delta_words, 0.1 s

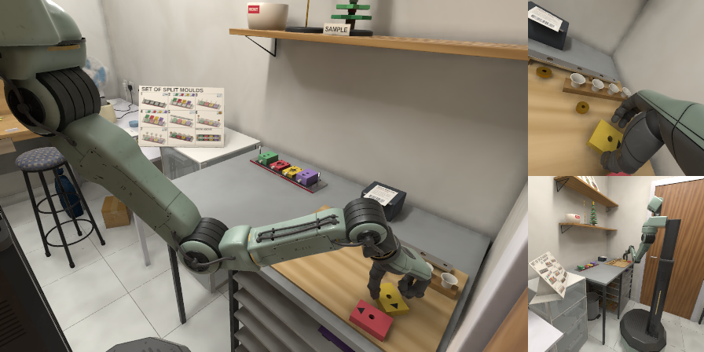R 317 546 458, 1 100 0, 99 -1 17, 59, tips 19 17 149, 30 95 150, 8 95 150, -13 48 80. Base. Camera 594, 2 48 88, 100 -3 0

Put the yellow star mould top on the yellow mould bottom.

R down 14 tipaway 0 close 1t500500500i500500500m500500500r500500500 B500500500
